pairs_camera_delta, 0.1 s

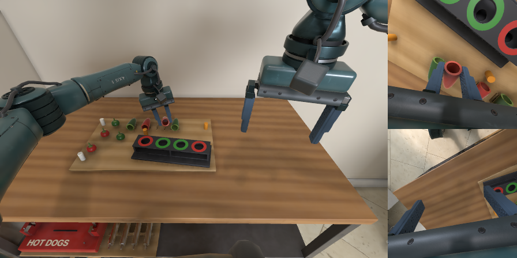R 154 1 321, 0 76 65, -97 -16 19, 110. L -110 -33 671, 19 76 62, -95 30 -8, 30. Base. Camera 482, 0 -76 -65

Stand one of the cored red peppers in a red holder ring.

R: position x=+0 y=+0 z=+0 | L: position x=+15 y=+1 z=-16 rotation rx=-6.5 ry=-1.1 rz=-6.7 grip=-2 | base forward=+0 left=+0 turn_left=+0.0
